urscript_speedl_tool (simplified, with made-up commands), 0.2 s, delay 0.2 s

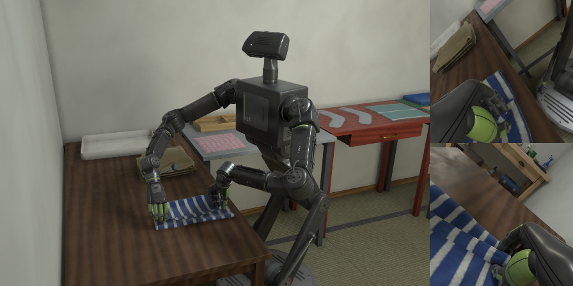R -223 873 1396, 2 100 -8, 33 -9 -94, 17, tips 15 31 124, 21 63 125, 4 63 125, -13 62 122, -28 63 109. L 23 874 1484, 3 100 -5, 33 -6 -94, 14, tips 15 -33 124, 22 -62 125, 4 -62 125, -13 -60 121, -28 -62 109. Base. Camera 899, 0 37 93, 100 1 0

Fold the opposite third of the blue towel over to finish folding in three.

right: speedl(in_tool([0.002, 0.015, 0.000, -0.14, -0.02, 0.00]), a=5)
right: rq_move(166)
right: set_thumb([0.001, -0.011, 0.003])
right: set_index([0.000, 0.011, 0.001])
right: set_middle([0.000, 0.011, 0.001])
right: set_ring([0.000, 0.015, 0.000])
right: set_little([0.000, 0.013, 0.000])
left: speedl(in_tool([0.000, 0.014, -0.005, -0.12, 0.03, 0.00]), a=5)
left: rq_move(170)
left: set_thumb([-0.001, 0.013, 0.002])
left: set_index([0.001, -0.011, 0.001])
left: set_middle([0.000, -0.010, 0.001])
left: set_ring([0.000, -0.013, 0.001])
left: set_little([0.000, -0.014, 0.000])
set_base([0.000, 0.000, 0.00])
